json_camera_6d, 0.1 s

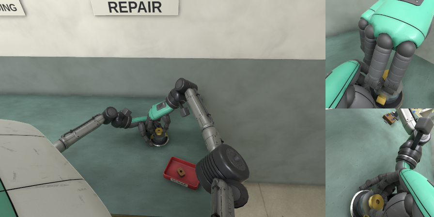R -15 88 844, 3 75 66, -100 6 -3, 25, tips 15 27 125, 24 67 125, 6 66 126, -10 40 66, -21 39 59. L -26 124 880, 58 80 14, -59 54 -60, 46, tips 16 -8 125, 15 -94 126, 6 -45 63, -10 -43 56, -22 -41 51. Base. Camera 687, -2 -75 -66
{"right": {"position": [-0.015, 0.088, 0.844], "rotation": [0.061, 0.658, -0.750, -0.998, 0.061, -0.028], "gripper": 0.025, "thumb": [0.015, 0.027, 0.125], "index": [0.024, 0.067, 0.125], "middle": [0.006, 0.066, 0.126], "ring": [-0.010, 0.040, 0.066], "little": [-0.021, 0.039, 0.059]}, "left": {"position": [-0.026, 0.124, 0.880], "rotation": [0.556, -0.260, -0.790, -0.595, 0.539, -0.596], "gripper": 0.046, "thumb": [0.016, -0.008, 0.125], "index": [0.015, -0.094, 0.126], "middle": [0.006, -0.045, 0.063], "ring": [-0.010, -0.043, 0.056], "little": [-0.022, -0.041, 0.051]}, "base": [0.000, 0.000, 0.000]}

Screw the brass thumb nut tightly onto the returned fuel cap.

{"right": {"position": [-0.014, 0.088, 0.845], "rotation": [-0.317, 0.637, -0.702, -0.948, -0.191, 0.255], "gripper": 0.009, "thumb": [0.015, 0.039, 0.121], "index": [0.023, 0.064, 0.125], "middle": [0.006, 0.061, 0.124], "ring": [-0.010, 0.040, 0.063], "little": [-0.021, 0.039, 0.056]}, "left": {"position": [-0.026, 0.124, 0.880], "rotation": [0.558, -0.258, -0.789, -0.595, 0.538, -0.597], "gripper": 0.031, "thumb": [0.016, -0.033, 0.122], "index": [0.016, -0.068, 0.126], "middle": [0.006, -0.044, 0.064], "ring": [-0.010, -0.043, 0.056], "little": [-0.021, -0.041, 0.051]}, "base": [0.000, 0.000, 0.000]}
